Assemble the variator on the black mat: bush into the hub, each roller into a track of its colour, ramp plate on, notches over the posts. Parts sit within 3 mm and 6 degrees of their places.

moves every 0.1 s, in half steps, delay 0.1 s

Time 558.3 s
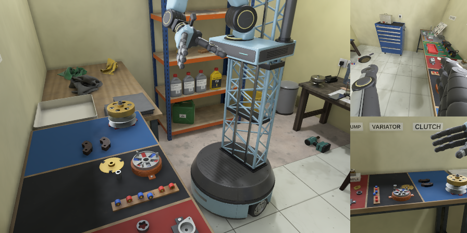C528 R525561496539538416410496456152t500408676i530590678m500590678r470590678e529430593

hold
Ri500503499r500503499
Ri500513494r500513494
Ri500520490r500520490
Ri500528483r500528483
Ri500521485r500521485
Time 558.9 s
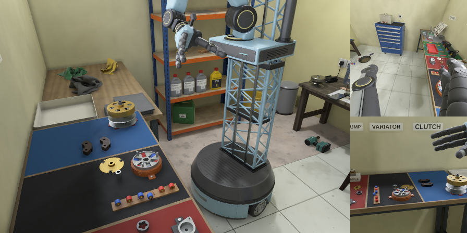C528 R525561496539538416410496456152t500408676i530606671m500590678r470606671e529430593

Ri500511491r500511491
Ri500505496r500505496
hold
Ri500507494r500507494
R488498493504502498500t500504500m500497500
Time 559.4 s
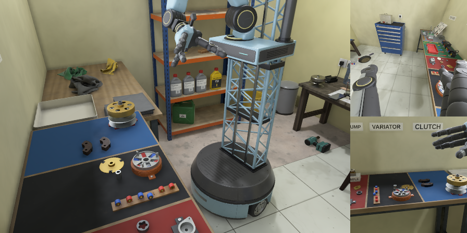C528 R525561496539538416410496456152t500407676i530620661m500590678r470620661e529430593

R472494481508508496500t500507500i500503497m500493500r500503497
R450488466515512494500t500510500m500490500
R433486453522518492500t500510499m500490499
R421484446526522490500t500510499m500490499
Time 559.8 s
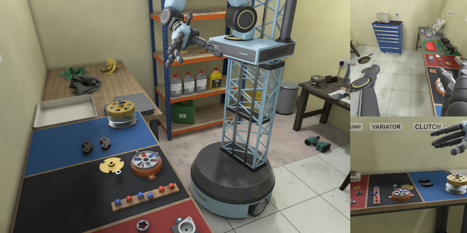C528 R519560492537542417408501460145t500414676i530624658m500583679r470624658e531430593

R417484440526524490500t500508500m500490500
R416486439526526490500t500507500m500490500
R418490439527526491500t500506500m500489500
R421492438527528491500t500507500m500489500
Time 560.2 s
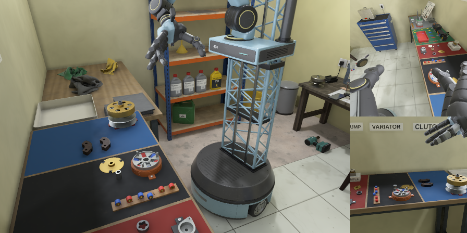C528 R502557481528554421404515476121t500425676i530625657m500570678r470625657e533429588

R426494439526528493500t500507500m500489500
R430498437523530493500t500508500m500489500
R432502437522530494500t500508500m500489500
R436508435524530496500t500509499m500488497
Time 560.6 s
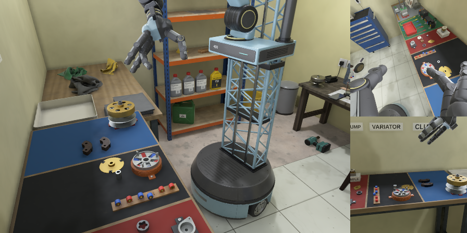C528 R486556468518567428403524499100t500432676i530625657m500556678r470625657e532431580

R440512433522532497500t500509500m500488492
R447520431521534499500t500509500m500489488
R452528432518534499500t500509500m500490486
R459536435516534502500t500509500m500490490
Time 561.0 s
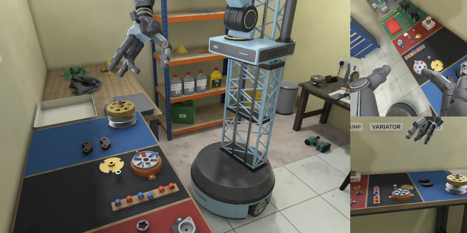C528 R473559455506577437406526524075t500442676i530625657m500540670r470625657e532436566

R466542440513534505500t500510496m500490495
R473548443511532509500t500511490m500491498
R478556447510532510500t500511486
R483566451507532513500t500510485
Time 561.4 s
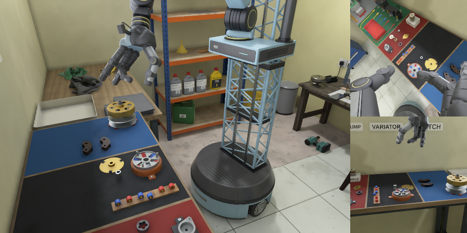C528 R465567442490583445414521547050t500454672i530625657m500528661r470625657e536443549

R486576456504532518500t500509490
R491588463503532522500t500508495
R494596472500532526500t500507499
R499602479498530529500t500506501
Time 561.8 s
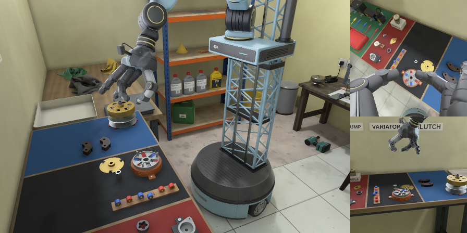C528 R461582433470583453425511566035t500467657i530625657m500525660r470625657e544452530

R501604493495528529500t500499501i500499501m500497499r500499501
R502602504495526529500t500501499i500494505m500492497r500494505e551576418
R503590512495520526500t500502500i500501500m500500501r500501500e547570430
R506574515496516525500i500500501m500499500r500500501e540564442
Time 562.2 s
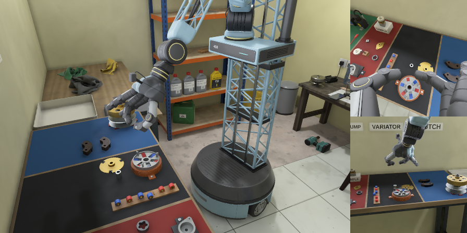C528 R460601429447574458439501579028t500470658i530623658m500522659r470623658e554466513

R503554515495512519500i500503497m500504502r500503497e529552457
R503540512497508513500i500501499r500501499e521538470
R504522508499504507500i500501499r500501499e511522483
Ri500503497m500501500r500503497
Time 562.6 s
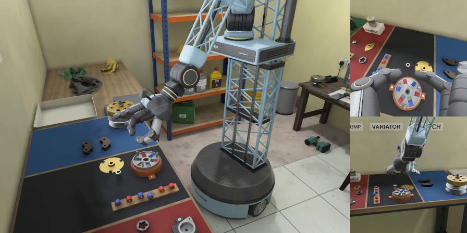C528 R461613431435565461446496584027t500473658i530622660m500523660r470622660e560477504

Ri500504496r500504496
R499502502
Ri500505496r500505496
hold
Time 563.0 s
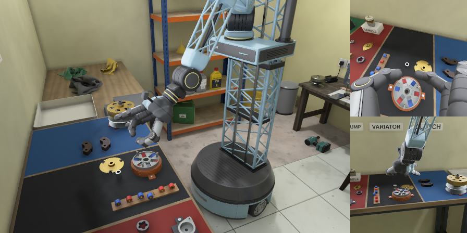C528 R461614432433564462447495584028t500473658i530621660m500524660r470621660e561478503

Ri500503497r500503497
hold
hold
R474500485505502491500t500499500m500501500
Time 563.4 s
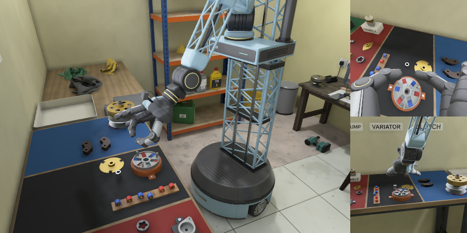C528 R461614432433564462447495584028t500473658i530625657m500524660r470625657e560478503

R448504469511502483500
R432520457513500477500
R435540457514500475500e507604449
R447562467512500481500
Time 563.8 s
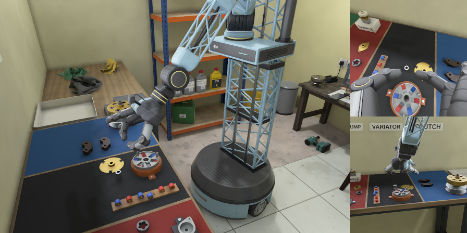C528 R452616427440573467447495585029t500472658i530625656m500525660r470625656e563486497

R464580482509500489500
R481584492505500494500
R490572497
R497554498
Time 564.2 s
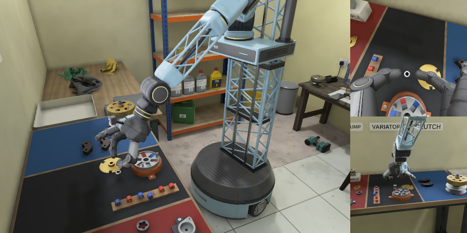C528 R444631422448581472447494584029t500472658i530625656m500525660r470625656e559507490

R500538500
R499518502
R500508503
hold
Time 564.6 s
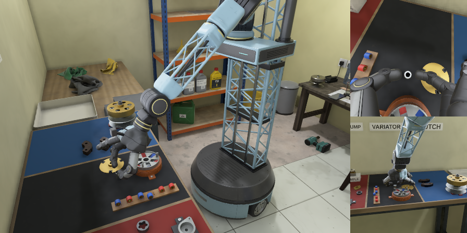C528 R444640421448581472446494584029t500472658i530625656m500525660r470625656e557513489

hold
hold
R500508500t500504500m500496500
R499518502498500499500t500506500m500495500
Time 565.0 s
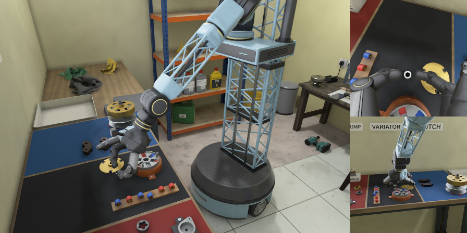C528 R444640422448581472446495584029t500472658i530625656m500525660r470625656e556512490

R499522502m500495500
R499518502m500495500
R503512500t500498500m500495500
R501506498t500497500m500495500
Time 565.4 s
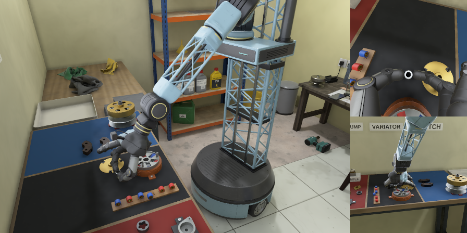C528 R444645422448581472446495584018t500477658i530625656m500519660r470625656e554514490

Rt500501499i500499501m500497498r500499501
Rt500506497i500494506m500492495r500494505
Rt500510495i500493506m500487491r500493506
R499498502t500510495i500493506m500486492r500493506
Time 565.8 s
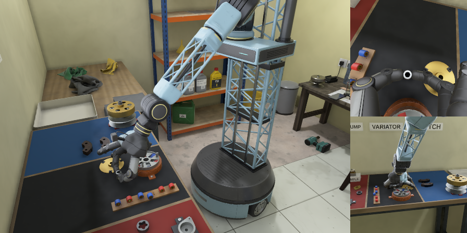C528 R444645422448581472446495584015t500477657i530622659m500515659r470622659e554515490

R499488502t500510496i500492506m500485493r500492506
R502476501i500492506r500492506
R508456503500500500500i500492506r500492506
R517442511503502500500i500492505m500485492r500492505
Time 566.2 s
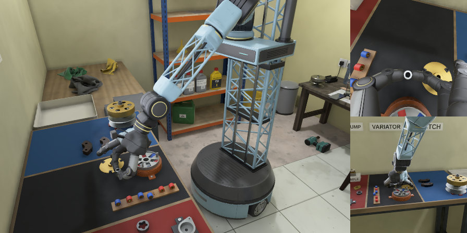C528 R444642422448581472446495584013t500479657i530613667m500515659r470614665e555513490

R542442528508504503500i500492505r500492505
R565454543512508507500i500494504r500492505
R582476554514510508500i500494503r500492505
R582492554514510508500i500496502r500492505
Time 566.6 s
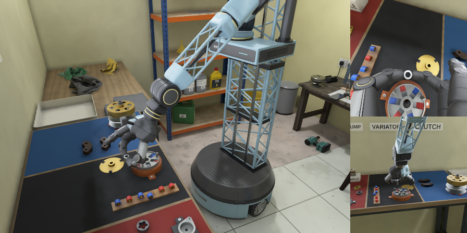C528 R454631428445581478449489586013t500479657i530604672m500515659r470605671e568505489

R566504549512510507500
R549510538509508505500i500497501
R527518521
R510524510504502501500i500496502
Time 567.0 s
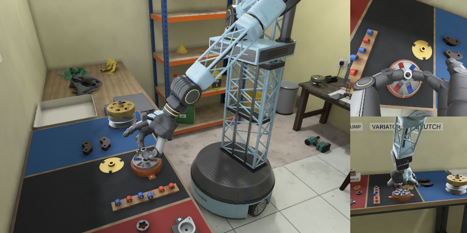C528 R466632437441580486455482587013t500479657i530599674m500515659r470598675e590507487

R500518503i500496502r500500499
hold
Rr500499500
Rr500497501
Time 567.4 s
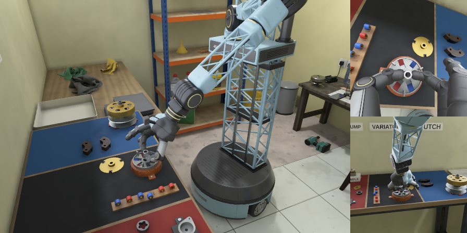C528 R467635438441580488455480587013t500479657i530595676m500515659r470597675e592511486

hold
hold
hold
R498502499499500502500
R498504499
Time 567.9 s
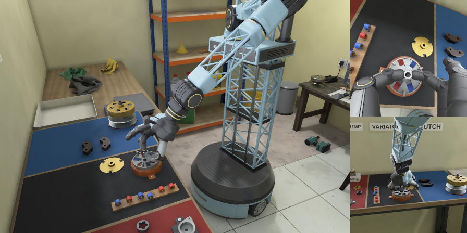C528 R467635438441580488455480587013t500479657i530595677m500515659r470595676e592511486

hold
R500502500
R500506500
R500510500
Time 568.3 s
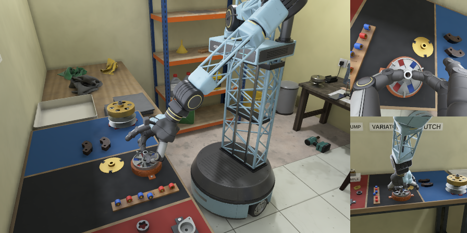C528 R467636438440579487455480587013t500479657i530595677m500515659r470595676e592512486

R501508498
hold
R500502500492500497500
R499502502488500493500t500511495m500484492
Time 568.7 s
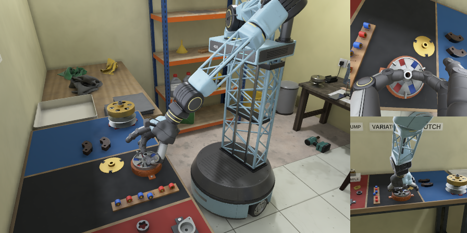C528 R467637437440579487455480587012t500479657i530595677m500514659r470595676e592513486

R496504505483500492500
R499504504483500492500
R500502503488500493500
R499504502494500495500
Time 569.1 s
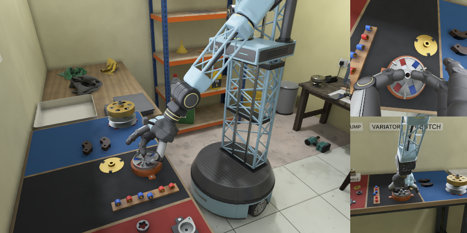C528 R467638438444580479455491589011t500480657i530595677m500515660r470595676e578500490

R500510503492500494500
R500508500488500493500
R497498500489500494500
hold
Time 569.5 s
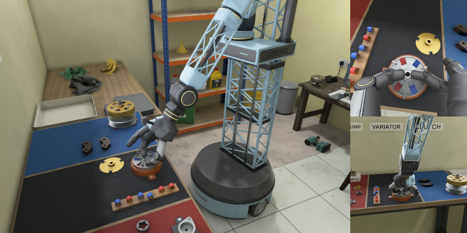C528 R467639438447581474455499589011t500480657i530595677m500515660r470595676e564493494

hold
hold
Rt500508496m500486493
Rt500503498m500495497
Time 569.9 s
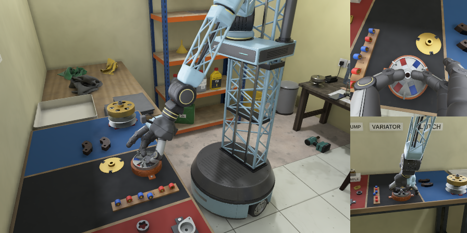C528 R467639438448581472455501589011t500480658i530595677m500515660r470595676e560490496

Rt500500499m500501500
Rt500499500
Rm500501500
Rt500498500m500502500
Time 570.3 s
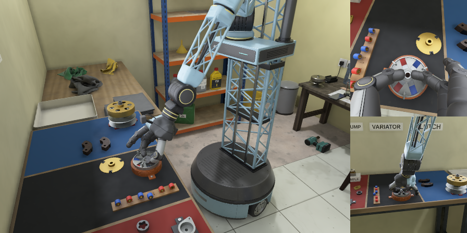C528 R467639438448581472455502589012t500480657i530595677m500515660r470595676e559491496

Rt500496500m500503500
Rt500494500i500509496m500508500r500509496
Ri500517491r500517491
Rt500498500i500517490r500517490
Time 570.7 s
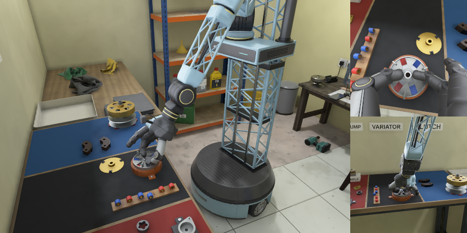C528 R467639437448581472455502589022t500475657i530600675m500521660r470599674e559491496

Ri500513491r500516489
Ri500511491r500514490
Ri500511491r500510492
Ri500509493r500506495
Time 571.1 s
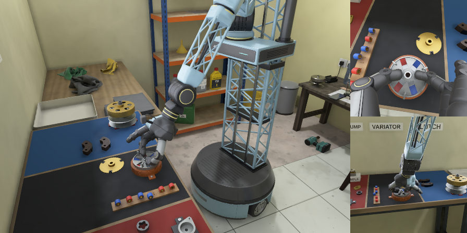C528 R467639437448581472455502589026t500474657i530617663m500524660r470621661e559491496

Rr500502498
Rr500505496
hold
R498498499t500501501m500499500r500503497
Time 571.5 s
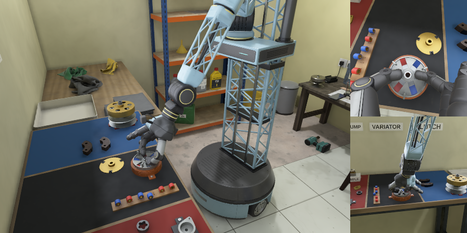C528 R467639437448581472455502589026t500474657i530625657m500524660r470623659e559491496

R502488491502502501500t500501500m500497499r500500499
R506478482503504502500t500501500m500499500r500500499
R516480470505506504500r500501500
R518490464506508505500e620574460
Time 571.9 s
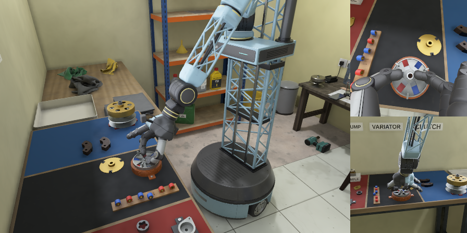C528 R468637435447581474456500590024t500475658i530624657m500522660r470624657e566492494

R520498462508508503500e612586463
R516500464508508503500e595584473
R519500459508506506500e583586478
R527502445511510509500e576594483
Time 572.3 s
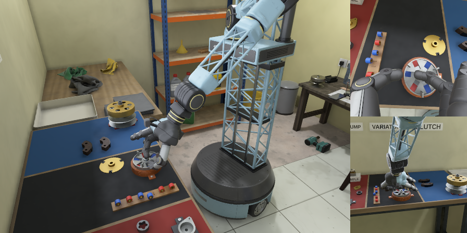C528 R471636427444581481461495592024t500475658i530624657m500522660r470625657e588508487

R536500431514512508500e565606485
R542500424515516510500e551612489
R543502422515516510500e529614492
R539506431512514507500e507598495
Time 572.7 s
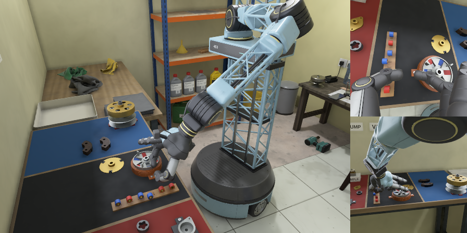C528 R479636413438579495471483594024t500475658i530624657m500522660r470625657e601528484

R531514448509510505500e493576499
R517522472505504504500e488548499
R506524489
R500518500500500500500
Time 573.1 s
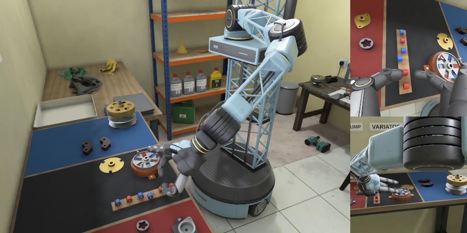C528 R484639404435576504478476594024t500475658i530624657m500522660r470625657e601545483

R499508502
hold
hold
hold
R498504499t500502500m500497500
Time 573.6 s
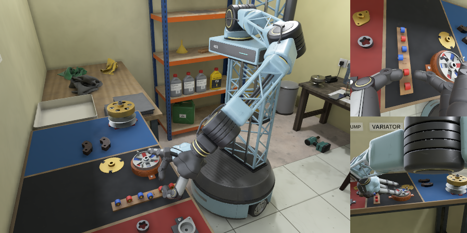C528 R485640404436576504478476594024t500475658i530624657m500522660r470625657e600546483

R500510497t500505500m500495500
R500514497m500495500
R500512497t500504500m500495500
R500506500t500503500m500495500
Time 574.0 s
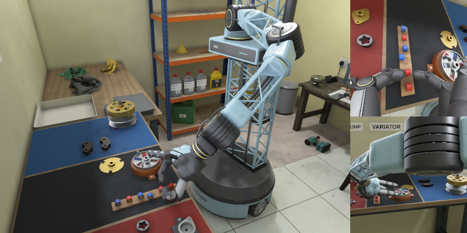C528 R484643404436576504478476594016t500479658i530624657m500518660r470625657e599548483

R499502502t500503500m500495500
Rt500504500m500495500
R500500500t500504500m500495500
Rt500504500m500495500
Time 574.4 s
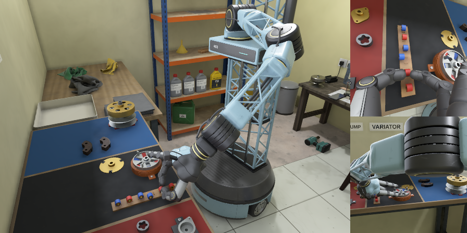C528 R484643404436576504478476594007t500482658i530624657m500513661r470625657e599549483

Rt500500499m500497498r500499501
Rt500502498i500496503m500494496r500493506
R499500502i500492506
R500492500i500492506r500492506
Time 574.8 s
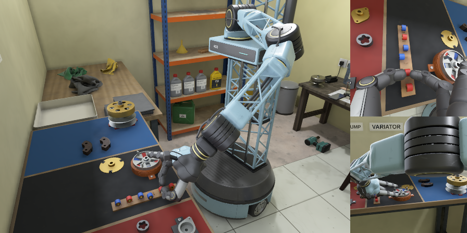C528 R484643404436576504478476594007t500482658i530622660m500512661r470621660e599549483

R500480500i500492506r500492506
R500458500i500492506m500495497r500492506
R498444506500500497500i500492505r500492505
R492440519496506489500i500492505r500492505
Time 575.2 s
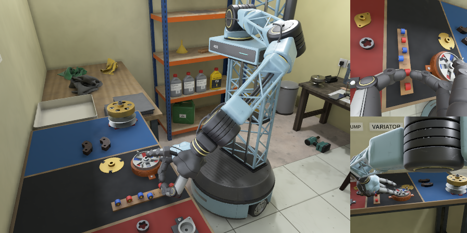C528 R484638404436576504477476594007t500482658i530612667m500512661r470612667e600546483

R482448536490512480500i500492505r500492505
R476466547487516475500i500492504r500492504
R477486553487518472500
R478498554486518469500
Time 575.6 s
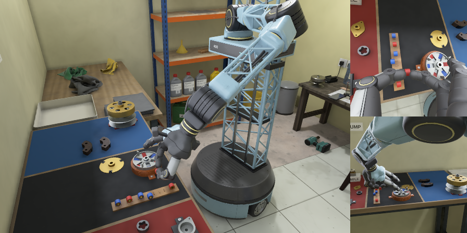C528 R481629411447585503483486598007t500482658i530601673m500512661r470601673e597529483

R478498554486518469500
R478496557486518469500e436432514
R480498555486518469500
R481498554486518469500
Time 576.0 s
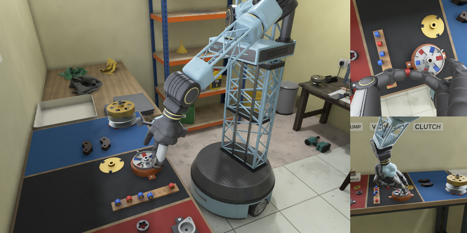C528 R477629423467594499494499600007t500482658i530600673m500512661r470600673e585514485

R480498555486518469500
R482498555486518469500
R485502549487516472500
R489514537489512479500
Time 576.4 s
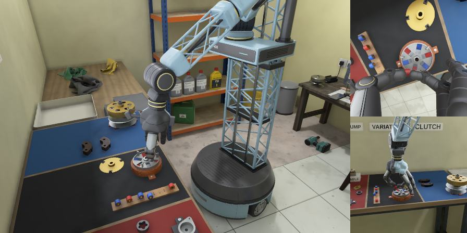C528 R474629434487599492508509599007t500482658i530600673m500512661r470600673e569502490

R493528525494508485500
R498532509
R499528504
R502516501
